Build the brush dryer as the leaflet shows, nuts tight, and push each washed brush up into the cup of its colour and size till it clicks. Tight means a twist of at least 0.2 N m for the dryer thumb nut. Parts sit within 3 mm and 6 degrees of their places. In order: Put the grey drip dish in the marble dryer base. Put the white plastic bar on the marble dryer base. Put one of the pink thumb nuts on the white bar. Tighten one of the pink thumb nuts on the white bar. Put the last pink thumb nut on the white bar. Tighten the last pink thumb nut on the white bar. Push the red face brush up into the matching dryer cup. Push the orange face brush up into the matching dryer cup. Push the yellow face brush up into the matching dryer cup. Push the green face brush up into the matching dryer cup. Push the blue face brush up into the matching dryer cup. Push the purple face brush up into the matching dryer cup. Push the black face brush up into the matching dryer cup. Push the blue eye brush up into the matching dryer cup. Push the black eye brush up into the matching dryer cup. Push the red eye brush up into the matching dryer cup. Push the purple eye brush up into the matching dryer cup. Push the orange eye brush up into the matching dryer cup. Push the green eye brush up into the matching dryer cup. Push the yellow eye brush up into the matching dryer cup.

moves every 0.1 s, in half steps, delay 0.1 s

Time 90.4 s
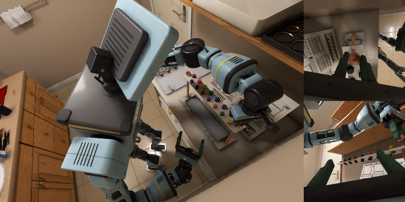C556 R513676307528432567587488452100e430703235 L563655309501600499401501489026e523611375

L502502501
L503508502
L505514503
L505520503
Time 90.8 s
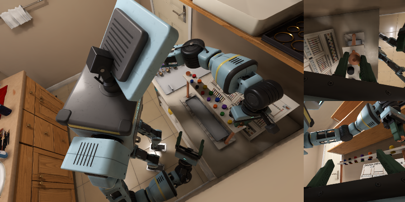C556 R513676307528432567587488452100e430703235 L563656309501600499401501489026e523611375

L502520501
L500518500
L500516500
L500514500e501500503
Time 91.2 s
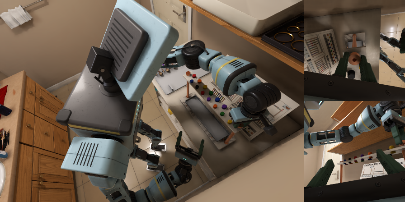C556 R513676307528432567587488452100e430703235 L564660310501600499401501489026e524613376

L500514500
hold
hold
hold
L500502500500514500500
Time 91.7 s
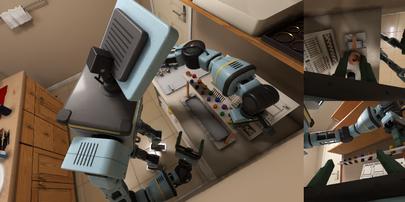C556 R513676307528432567587488452100e430703235 L563662310501600499401501489026e524614376

L500502500500534500500
L501502498500568500500
L501502498500596500500
L501502498500610500500e499502497
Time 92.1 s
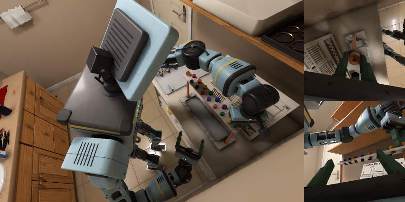C556 R513676307528432567587488452100e430703235 L564662310501600499401501516026e524614376

L501502498500614500500
L501502498500612500500
L501502498500612500500
L499502497500612500500e500500500
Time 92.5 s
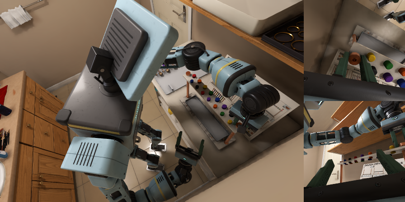C556 R513676307528432567587488452100e430703235 L564662310501600500444501583026e524616375

L499502497500612500500
L499502497500612500500
L498502499500610500500
L498502499500612500500e500500500
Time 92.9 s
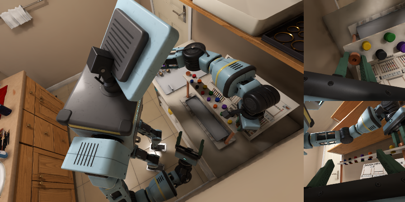C556 R513676307528432567587488452100e430703235 L564662309501600500524500597026e524616375

L498502499500612500500
L498502499500610500500
L498502499500612500500
L498500499500612500500e500500500
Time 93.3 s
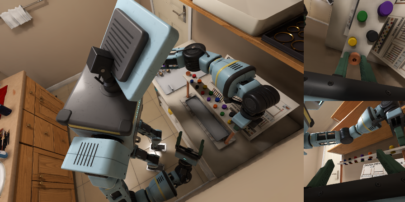C556 R513676307528432567587488452100e430703235 L564662309501600500588500547026e524617375

L498500499500612500500
L497500501500612500500
L499500502500604500500e501500503
L499500502500566500500
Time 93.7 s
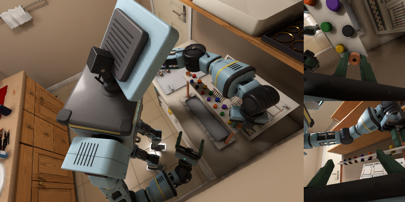C556 R513676307528432567587488452100e430703235 L563662309501600500594499466026e525618375

hold
L500500500
L500500500500500500500
hold
L500500500500500500515
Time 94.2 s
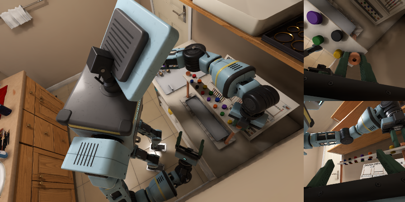C556 R513676307528432567587488452100e430703235 L563662309501600500581499441026e525617375

L500500500500500500504
hold
hold
L499498502500496500500
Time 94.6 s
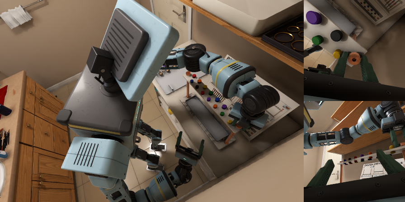C556 R513676307528432567587488452100e430703235 L563662309501600500580499441030e525617375

L500482500500484500500
L500466500500464500500
L500472500500432500500
L500490500500404500500e497490498
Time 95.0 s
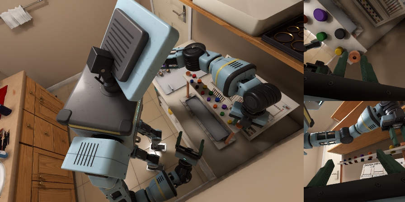C556 R513676307528432567587488452100e430703235 L563659309501600500588499452030e524615375

L500500500500392500500e498492499
L500500500500390500500
L500502500500390500500
L500500500500388500500
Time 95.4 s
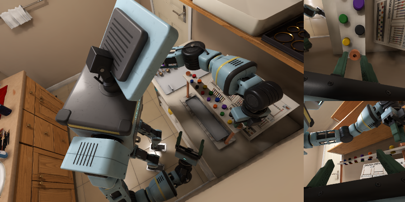C556 R513676307528432567587488452100e430703235 L563658309501600500597499526030e524614375

L500500500500388500500e500492500
L500500500500390500500
L500498500500390500500
L500498500500390500500
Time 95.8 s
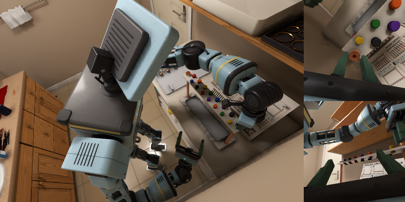C556 R513676307528432567587489452100e430703235 L563658309501600500546500589030e524613375

L500502500500390500500e497494501
L500502500500390500500
L500500500498390499500
L500502500498390499500e501496503
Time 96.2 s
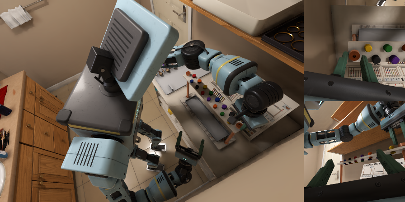C556 R513676307528432567587488452100e430703235 L563657309501600500466500594030e523612375

L500500500500388500500
L500498500500388500500
L498500499500390500500e500494500
L500500500500396500500
